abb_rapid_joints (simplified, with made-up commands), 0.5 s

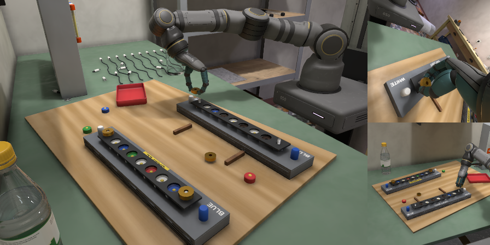R joints 35 75 77 39 -37 110 -112, 531 -57 96, 0 0 -100, -52 85 0, 21, tips 12 22 104, 18 56 105, 3 56 105. Torso joints 460. Base. Camera 911 654 411, -38 -80 -47, -90 44 -3
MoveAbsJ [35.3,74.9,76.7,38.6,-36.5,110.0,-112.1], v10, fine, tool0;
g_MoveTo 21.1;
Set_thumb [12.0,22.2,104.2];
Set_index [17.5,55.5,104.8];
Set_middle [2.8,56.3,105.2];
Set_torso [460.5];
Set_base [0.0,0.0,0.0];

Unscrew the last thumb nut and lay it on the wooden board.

MoveAbsJ [61.5,66.5,77.7,72.1,-29.8,70.1,-68.9], v300, fine, tool0;
g_MoveTo 6.2;
Set_thumb [12.3,33.2,101.3];
Set_index [17.7,49.3,103.5];
Set_middle [4.1,51.7,103.3];
Set_base [-0.1,0.1,0.0];
